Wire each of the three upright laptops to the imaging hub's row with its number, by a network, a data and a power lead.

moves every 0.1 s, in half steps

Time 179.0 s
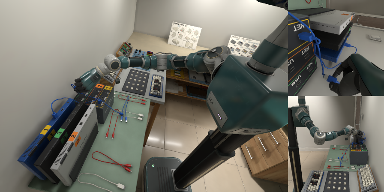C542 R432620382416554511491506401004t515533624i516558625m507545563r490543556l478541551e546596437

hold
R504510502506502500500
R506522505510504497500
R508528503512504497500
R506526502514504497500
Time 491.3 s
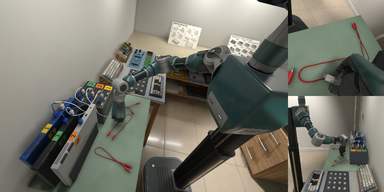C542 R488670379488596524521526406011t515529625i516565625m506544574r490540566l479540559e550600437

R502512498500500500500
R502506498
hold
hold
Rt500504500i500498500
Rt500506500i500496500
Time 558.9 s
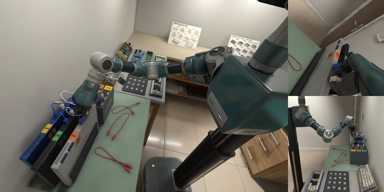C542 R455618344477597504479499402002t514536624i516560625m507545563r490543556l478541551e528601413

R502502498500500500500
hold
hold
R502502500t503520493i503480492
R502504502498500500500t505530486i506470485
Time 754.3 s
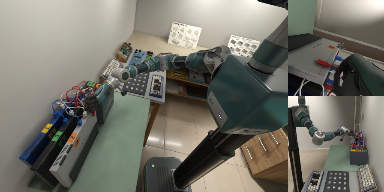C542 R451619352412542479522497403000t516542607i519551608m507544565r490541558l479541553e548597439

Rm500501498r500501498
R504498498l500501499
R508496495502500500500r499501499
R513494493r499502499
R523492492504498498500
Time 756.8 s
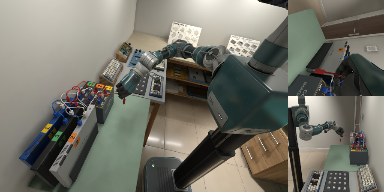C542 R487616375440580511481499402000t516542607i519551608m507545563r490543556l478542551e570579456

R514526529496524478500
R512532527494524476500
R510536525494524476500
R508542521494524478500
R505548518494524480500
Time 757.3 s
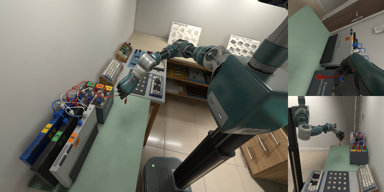C542 R490627383461591517460500408000t516542607i519551608m507545563r490543556l478542551e572578457

R503554514493522483500
R503558512493520483500
R501558508493520483500
R500558506491520483500
R500558502489520483500
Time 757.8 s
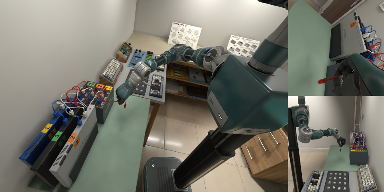C542 R490642386479597515443500418000t516542607i519551608m507545563r490543556l478542551e572585455

R500556502489520485500
R498548500489520485500
R498540498487520485500
R500528498487520487500
R500516498487518489500
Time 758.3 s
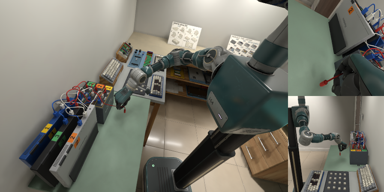C542 R490653386495600505429500429000t516542607i519551608m507545563r490543556l478542551e572591452

R502506498491510493500
hold
hold
hold
hold
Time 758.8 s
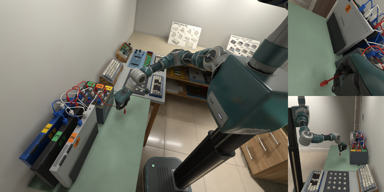C542 R490654385497600502427500431000t516542607i519551608m507545563r490543556l478542551e572592452

hold
hold
hold
hold
hold
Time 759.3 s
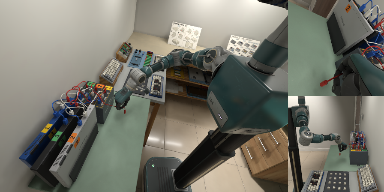C542 R490654385497600503427500431000t516542607i519551608m507545563r490543556l478542551e572592452

R504502494500504500500
R505504488500508498500
R508510479498510498500
R510514473498510498500
R513518467498508498500
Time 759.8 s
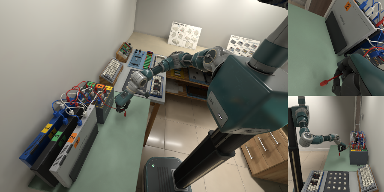C542 R492657381499600501423500437000t516542607i519551608m507545563r490543556l478542551e572595450

R513520465498508498500
R513522465496508498500
R512524469496506498500
R508522475498506496500
R507522481498506496500
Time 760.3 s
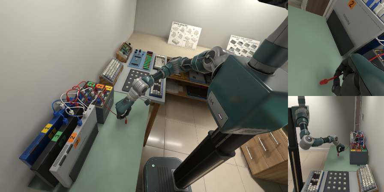C542 R494663374501600498419500442000t516542607i519551608m507545563r490543556l478542551e572603445

R501520492496504498500
R498518500496504498500
R495514508496504496500
R493514517494502496500
R492516521494502496500
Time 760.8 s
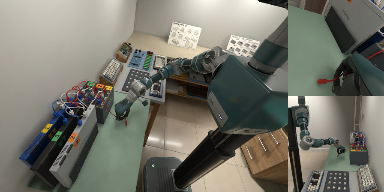C542 R493668376504600493417500444000t516542607i519551608m507545563r490543556l478542551e573604444

R492518521496504496500
R493522517496504496500
R495524514496502496500
R495524512494502496500
R497524508494504498500
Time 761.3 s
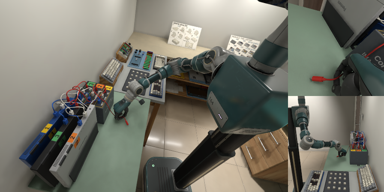C542 R491674380507599488416500446000t516542607i519551608m507545563r490543556l478542551e572604444

R498520504496504498500
R502512502496504496500
R502504500
hold
hold
R502500498
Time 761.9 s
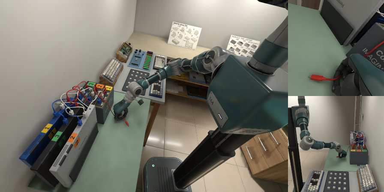C542 R491676380509599485415500448000t516542607i519551608m507545563r490543556l478542551e572605444

hold
hold
R502500498
hold
hold
R502500500
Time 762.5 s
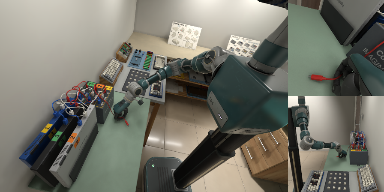C542 R490676380509599485415500448000t516542607i519551608m507545563r490543556l478542551e572605444

hold
hold
hold
hold
hold
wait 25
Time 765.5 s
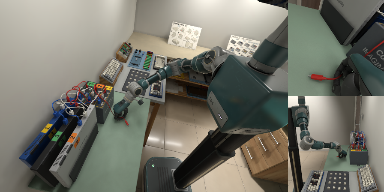C542 R490676381509599485415500448000t516542607i519551608m507545563r490543556l478542551e572605444

hold
hold
hold
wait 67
R502498498t503510494i502491493m500500501r500500501l500500501
R502496498t502499497i500502497m500500502r500498504l501499504
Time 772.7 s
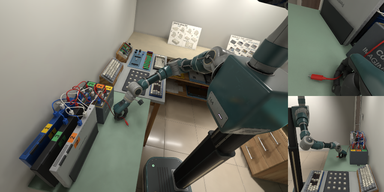C542 R490676381509599485415500448000t516542607i519551608m507545563r490543556l478542551e572605444

R504494498t501487500i498515499m500499506r500497508l501498506
R506494500t501483500i498517500m500499510r500499505l501498506
R506494502t500483501m500499509r500500502
R506494502t500492501i499506501m499500506r500500502l500499503
R506494502t500498500m500500502l500500502
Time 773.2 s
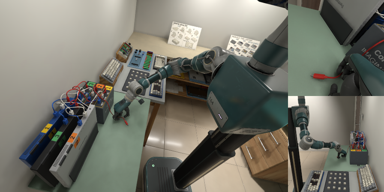C542 R491675381509599486414500448017t517524607i517568608m506544575r490541564l478539559e573604445

R506494502t500501500r500500502
R506494500r500500502
R504494500
R504492500
R504490498
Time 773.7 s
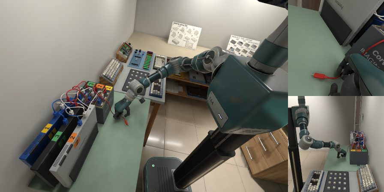C542 R492673382509599486415500448017t517525606i517569608m507544575r490541566l478539560e574602446

R505486494
R509482487
R513478483
R514480481
R509488487
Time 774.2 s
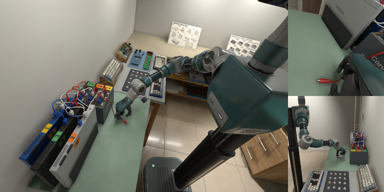C542 R495669379509599486414500448017t517525606i517569608m507544575r490541566l478539560e575601447

hold
hold
hold
R504500498494492496500t500503500i500497500
R506502498487486491500t500501500i500498500m500500499
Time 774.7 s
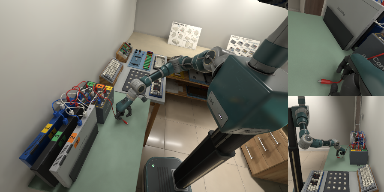C542 R495669378511598483416500445015t517526606i517567608m507544575r490541566l478539560e574601447

R504502500485486489500t501504499i501496498m500500498r500500499l501500499
R504502500487486491500t500503500i500497500m499500500r500499500l501500500
R504502498487486491500t500502499i500497499m499500500
R504502496485484491500t500500501i500499501m500500501r500500501
R506504496485484489500t500500499i500498500
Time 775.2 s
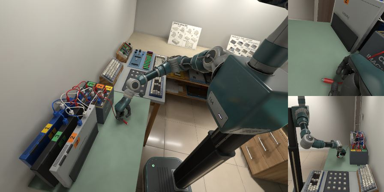C542 R496670378523593473425499434010t517529606i518564608m506543574r490540566l479539560e571601446

R506506496485484489500t501504498i501495498m500500498r500501498l500500498
R506508496485484489500t500501500i500501500m500500501r501500500l500499500
R506508496483484489500i500502501m500500501r500500501
R508510495487486491500r500500501l500500501
R507512493492490495500
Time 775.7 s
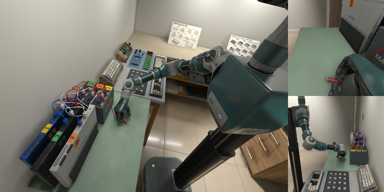C542 R498672376535587465434496425009t517530606i518564608m506543575r490540566l479539560e567606441

R507514493496494496500
R506512496
hold
hold
hold
R500500500500502500500
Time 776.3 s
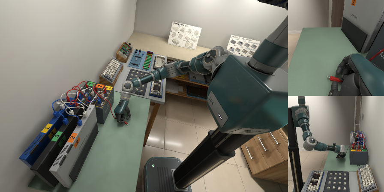C542 R498674376537586464435496424009t517530606i518564608m506543575r490540566l479539560e567608440

R498502500500504498500
R500508498500506496500
R502512496500506496500
R504514496500504498500
R504514498
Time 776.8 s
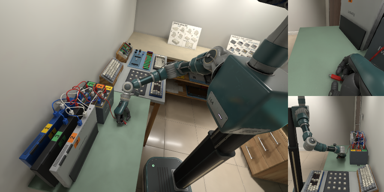C542 R498676376537585462432497426009t517530606i518564608m506543575r490540566l479539560e567609439

R502514498500502500500
R502512498
R502506498
hold
hold
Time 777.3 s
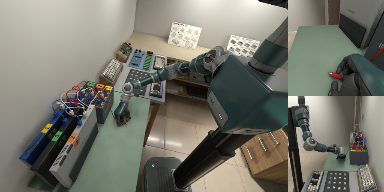C542 R498678376537585462432497427009t518530606i518564608m506543575r490540566l479539560e567610438

Rt499504501i500495500
R504502498
Ri500495500
Rt499503500i501495500
Ri501495500
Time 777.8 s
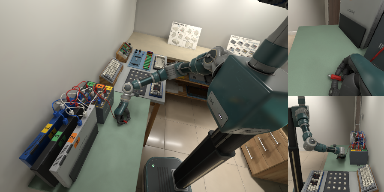C542 R498678376537585462432497427002t518534606i518558608m506543575r490540566l479539560e567610438

Rt499500500i500499499
Rt499501499i500497498m500500499r500500499l500500499
Rt500504498i501494497m500500497r500500497l500500497
Rt500507497i502492496l501500497
Rm500500497r500500497
